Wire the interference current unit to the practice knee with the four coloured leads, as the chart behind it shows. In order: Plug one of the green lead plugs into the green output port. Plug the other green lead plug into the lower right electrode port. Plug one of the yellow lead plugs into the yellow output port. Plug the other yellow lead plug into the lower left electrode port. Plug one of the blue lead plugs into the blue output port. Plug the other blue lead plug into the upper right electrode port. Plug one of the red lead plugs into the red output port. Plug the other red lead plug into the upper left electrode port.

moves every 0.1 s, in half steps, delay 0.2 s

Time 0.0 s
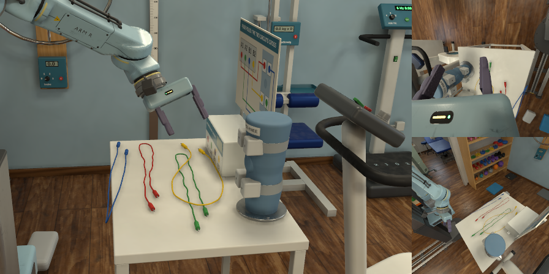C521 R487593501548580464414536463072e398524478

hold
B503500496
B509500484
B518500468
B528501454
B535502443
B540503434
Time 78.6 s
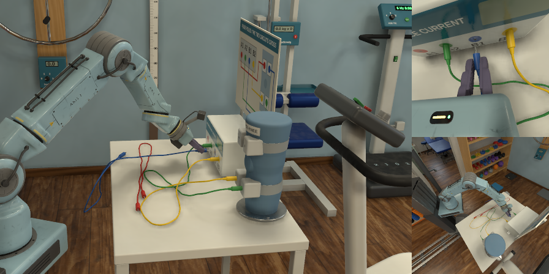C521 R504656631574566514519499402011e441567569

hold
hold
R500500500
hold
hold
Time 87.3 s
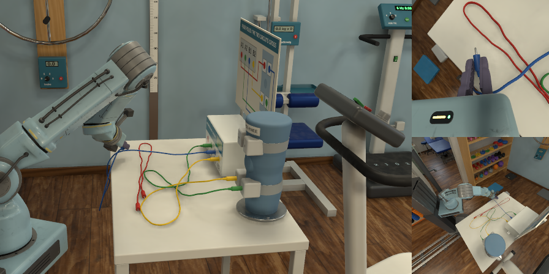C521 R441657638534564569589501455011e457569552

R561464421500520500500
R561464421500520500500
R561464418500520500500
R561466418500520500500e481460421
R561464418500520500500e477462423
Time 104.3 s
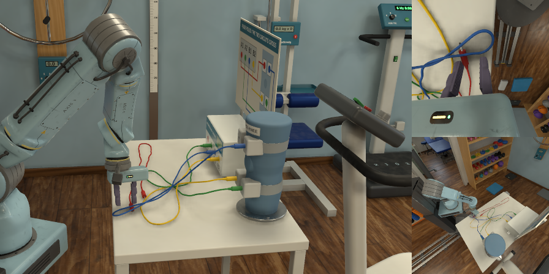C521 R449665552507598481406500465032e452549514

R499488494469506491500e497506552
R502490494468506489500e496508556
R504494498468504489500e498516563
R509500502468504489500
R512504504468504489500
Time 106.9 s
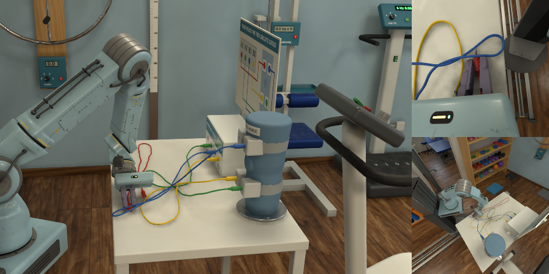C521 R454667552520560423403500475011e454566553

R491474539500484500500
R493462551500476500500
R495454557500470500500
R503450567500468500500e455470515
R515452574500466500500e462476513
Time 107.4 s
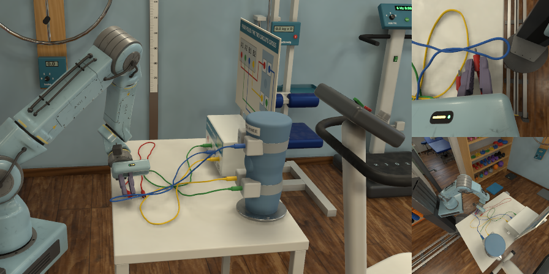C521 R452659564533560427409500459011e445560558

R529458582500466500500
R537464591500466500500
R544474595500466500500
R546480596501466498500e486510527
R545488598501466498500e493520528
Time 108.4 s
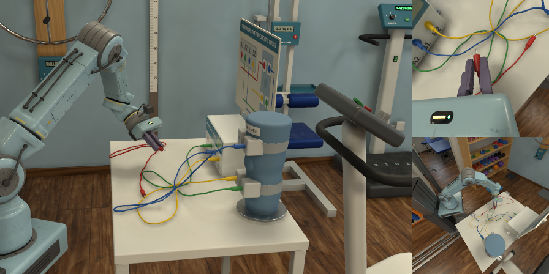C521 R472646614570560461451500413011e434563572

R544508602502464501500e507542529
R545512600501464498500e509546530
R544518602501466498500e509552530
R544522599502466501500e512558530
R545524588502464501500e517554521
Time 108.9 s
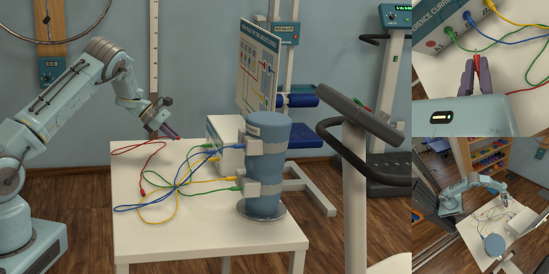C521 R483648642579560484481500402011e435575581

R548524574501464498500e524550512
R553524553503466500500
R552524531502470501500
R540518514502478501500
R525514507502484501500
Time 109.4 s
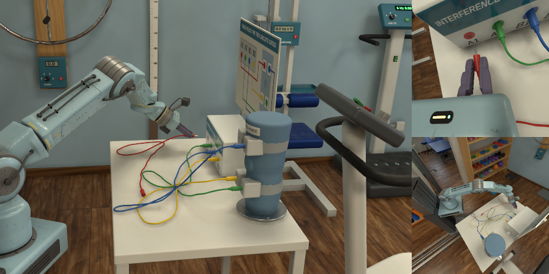C521 R495653659580560507509500400011e440586584

R513508503
R506504499500498500500
hold
hold
hold
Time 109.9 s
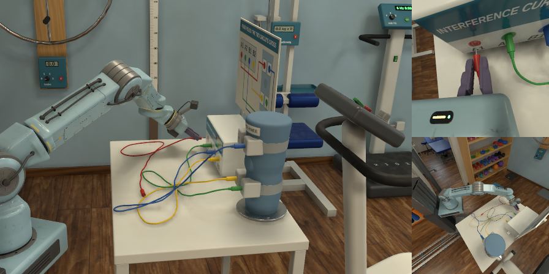C521 R500656661579560515519500402011e444588581

R506506502
R512510504
R512510504
R510504503
R512500502
R512500502
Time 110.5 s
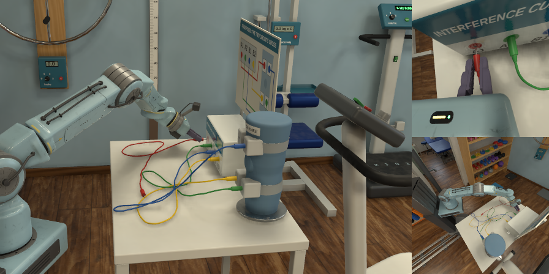C521 R501657661579560515519500402011e445590582

hold
hold
hold
R512500502
R519500502
R526500503
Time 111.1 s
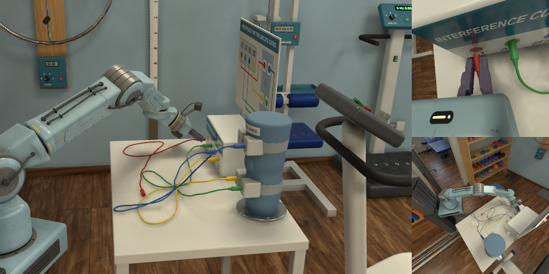C521 R503657662579560515518500402011e445592582

R527500504
R526500503
hold
R510500500
R501500498
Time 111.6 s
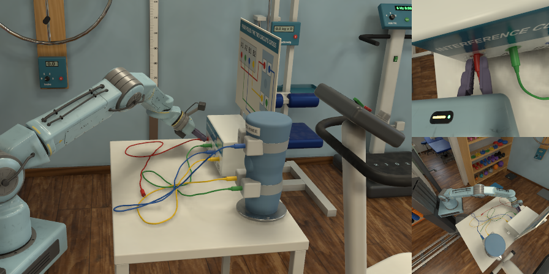C521 R505657662578561515519500402011e446594583

hold
R501500498
hold
hold
R501500498500500500510
R501500498500500500506
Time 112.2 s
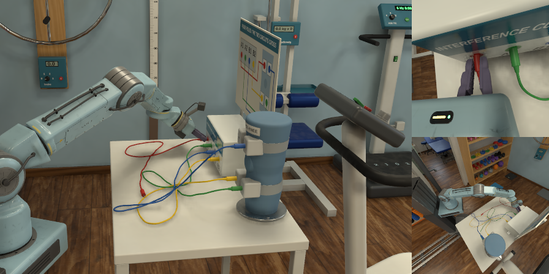C521 R505657662578560515519500402011e446593582

hold
hold
R496498499500502500515
R493494497
R482484491
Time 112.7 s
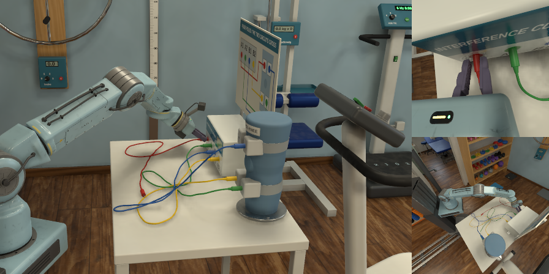C521 R505657662578560515518500402020e446593582

R468474479500504500500e494460485
R459468465500514500500e487452484
R456470449500524500500e482450488
R456476437500530500500
R456480427499534502500
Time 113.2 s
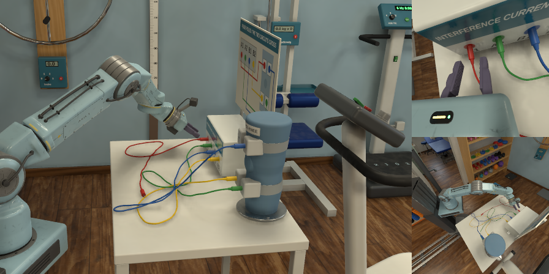C521 R498651656579560509511500401032e444585580

R456486424499538502500
R458490425499540502500
R457494422499540502500e489472488
R456496421499538502500
R457500422499538502500
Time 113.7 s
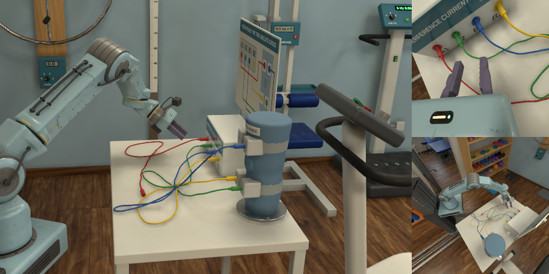C521 R485647634577561481475500403032e438571576

R456502424500540503500
R456500424500540503500
R454500420499540502500e499482482
R455502422499538502500e506484479
R455506422500540503500e508486481
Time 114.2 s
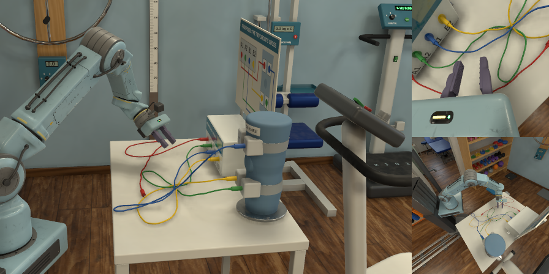C521 R473647613564562456443500418032e436564572

R454510427502540501500e509488482
R454518427500540500500e512494482
R457522429499538502500e518498481
R460524432500538503500e523502480
R467530442502538501500e528510484
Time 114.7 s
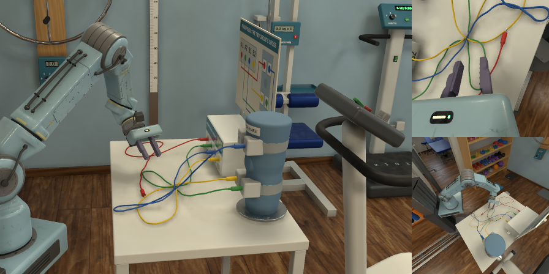C521 R461650593544563436418500443032e439561566

R477538456502536501500
R488536473500530500500
R497528485500522500500
R499518492500514500500
R500508497
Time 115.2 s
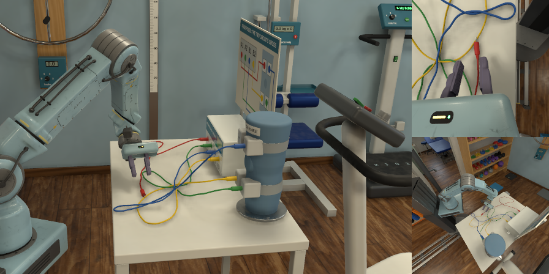C521 R456659582524564427405501469032e446566564

hold
hold
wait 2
R506506489502502501486
R512514479500506503500
R514522470499508502500
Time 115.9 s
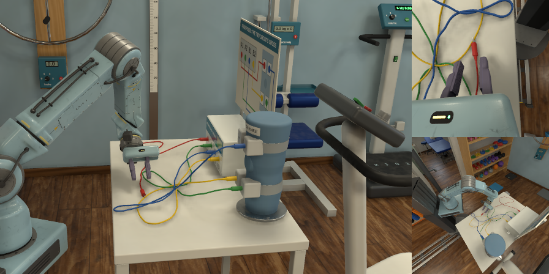C521 R456660582522564426404501472032e446567564

R511526470500510500500
R502520478
R493514487
R487510494
R490510497e507508501
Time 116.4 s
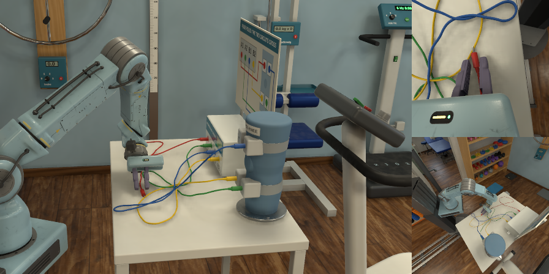C521 R458665575517564425403500478018e451569561

R493510499e507510501
R497508500
R500504500
hold
R500504500500500500491
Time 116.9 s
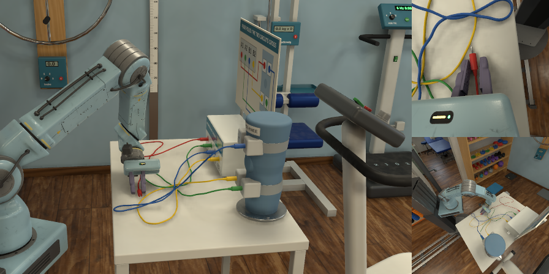C521 R456667574517564425403500478018e452571562

R500504500500500500491
R500504500502500501492
R500504500502500501494
R500504500500500500494
R500504500500500500494
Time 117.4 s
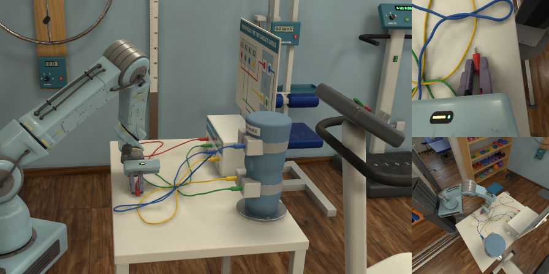C521 R456667574517564425402500478011e452571562

hold
hold
R502496501500494503500
R502486504500488503500
R503470505500480500500
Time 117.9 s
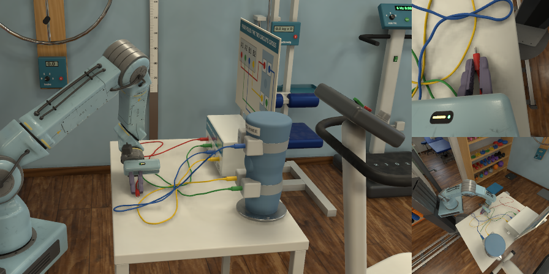C521 R456667574517564425402501478011e452571562

R507456503501472498500
R520450498501466498500
R532448492500464500500e475450470
R547448486500466500500e481452459
R555450480500466500500e481452454
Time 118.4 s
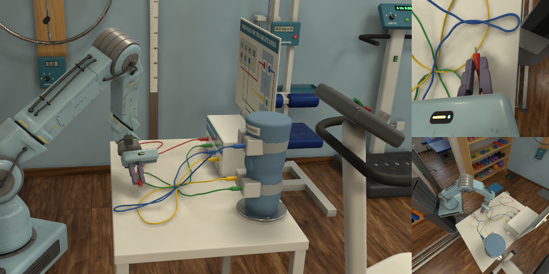C521 R459657575535565432411500454011e445559558

R557452477500464500500e479452450
R560450476498464499500e479454447
R560452476501466498500
R559452478501464498500
R559452478500464500500
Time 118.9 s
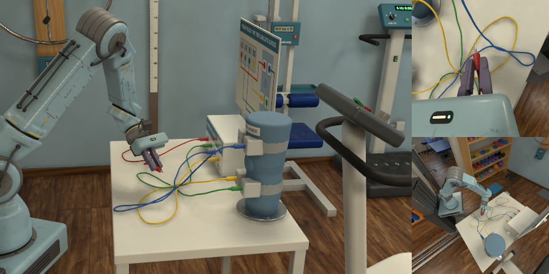C521 R474643569555564446430499428011e439546543

R558452479500466500500
R559452478500466500500
R556452478501464498500
R558452479501464498500e475472439
R558452479500466500500
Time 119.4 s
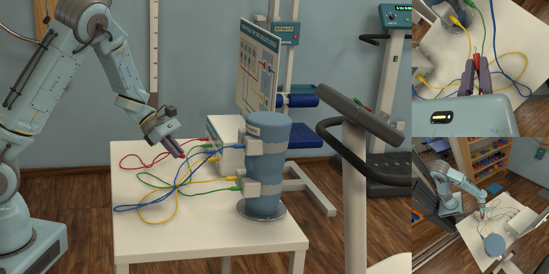C521 R489632564568564465455499411011e433538531

R559454478500466500500
R556456481501464498500
R554466490503464500500
R551480497502466501500
R547494505500466500500
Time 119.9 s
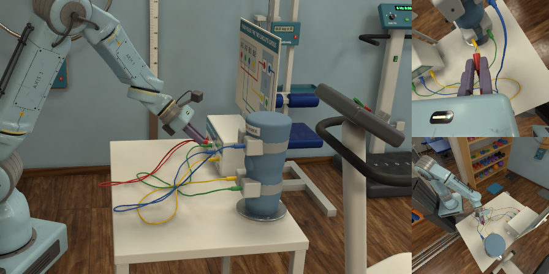C521 R504619558576564490487500401011e426532517

R541502510500468500500
R531504509500476500500
R521502506500486500500
R510500503501494498500
hold
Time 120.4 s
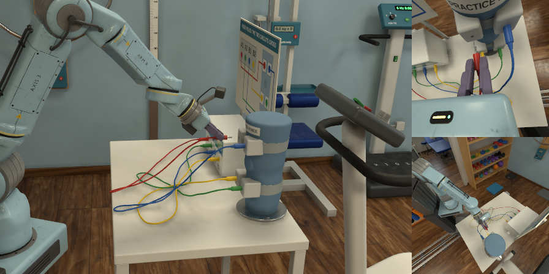C521 R517617559576564513517500401011e430533511

hold
hold
hold
R502500501
R506502502
R509504502
